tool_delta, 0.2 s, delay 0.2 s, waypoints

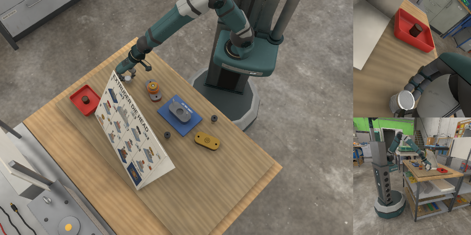R -227 1291 763, 1 100 0, -97 1 -26, 27, tips 15 21 124, 21 66 125, 4 61 126. Base. Camera 2137, 1 92 39, 100 -1 0

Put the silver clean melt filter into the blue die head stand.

R503498476500501500482t501514498i500490497m500497498 B500500500
